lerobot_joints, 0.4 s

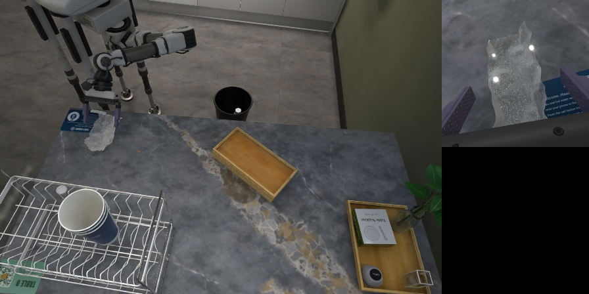R joints -22 108 68 126 98 66 -54, 556 -391 809, 34 -63 -70, -88 -48 0, 110. Torso joints 308. Base. Camera 1309 -679 1704, -30 45 -84, 80 60 4
{"j1.pos": -21.9, "j2.pos": 107.7, "j3.pos": 68.0, "j4.pos": 126.2, "j5.pos": 98.3, "j6.pos": 66.3, "j7.pos": -53.7, "grip.pos": 100, "t1.pos": 307.6, "forward.pos": 0.0, "left.pos": 0.0, "turn_left.pos": 0.0}

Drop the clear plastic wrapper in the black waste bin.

{"j1.pos": -20.0, "j2.pos": 105.9, "j3.pos": 73.3, "j4.pos": 126.5, "j5.pos": 103.8, "j6.pos": 64.1, "j7.pos": -55.8, "grip.pos": 100, "t1.pos": 307.6, "forward.pos": 0.0, "left.pos": 0.0, "turn_left.pos": 0.0}
